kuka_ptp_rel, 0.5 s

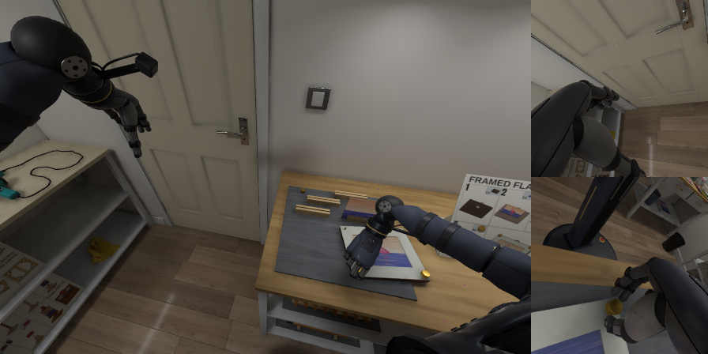R joints -1 66 -17 97 97 -89 -113, 313 -387 48, 0 0 -100, -53 85 0, 28, tips 15 25 125, 24 68 125, 7 68 125, -10 40 66, -21 39 59. L joints 92 32 -63 93 61 -97 51, 610 142 441, 0 0 -100, -100 0 0, 96, tips 15 12 123, 21 -106 124, 4 -106 125, -13 -107 122, -28 -104 102. Torso joints 767. Base. Camera 131 -24 686, 72 -21 -66, -28 -96 0

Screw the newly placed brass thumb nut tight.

R: PTP_REL {A1 -0.34, A2 0.02, A3 0.26, A4 -0.44, A5 0.19, A6 0.39, A7 0.02}
R: GRIP(12.9)
R: SET_thumb({thumb_x -0.1, thumb_y 0.2, thumb_z -0.8})
R: SET_index({index_x 0.0, index_y -6.5, index_z 0.1})
R: SET_middle({middle_x 0.0, middle_y -6.6, middle_z 0.1})
L: PTP_REL {A1 -0.01, A2 -0.03, A3 -0.02, A4 -0.11, A5 -0.01, A6 0.06, A7 -0.06}
